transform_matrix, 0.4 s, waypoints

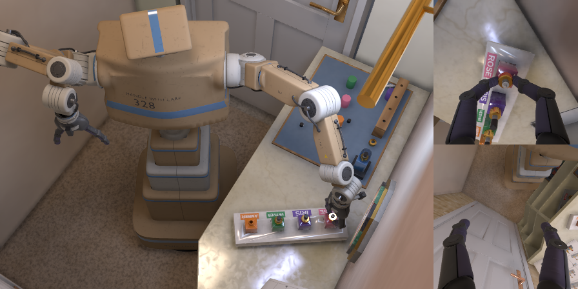R 282 -226 1210, 0 0 -100, 0 100 0, 126, tips 0 -74 146, 0 74 147. L 407 559 931, 0 0 -100, 93 38 0, 20, tips 0 18 145, 0 -18 146. Base. Camera 1020 223 2571, -47 -3 -88, -2 100 -2
right matrix: -1.000 -0.001 -0.001 0.282 -0.001 1.000 -0.002 -0.226 0.001 -0.002 -1.000 1.210; gripper: 0.126; thumb: 0.000 -0.074 0.146; index: 0.000 0.074 0.147
left matrix: -0.376 0.927 0.000 0.407 0.927 0.376 0.000 0.559 0.000 0.000 -1.000 0.931; gripper: 0.020; thumb: 0.000 0.018 0.145; index: 0.000 -0.018 0.146
base: 0.000 0.000 0.000

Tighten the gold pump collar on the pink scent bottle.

right matrix: -1.000 -0.001 -0.001 0.282 -0.001 1.000 0.000 -0.226 0.001 0.000 -1.000 1.210
left matrix: -0.374 0.927 0.000 0.406 0.927 0.374 0.000 0.560 0.000 0.000 -1.000 0.956; gripper: 0.027; thumb: 0.000 0.023 0.146; index: 0.000 -0.023 0.146
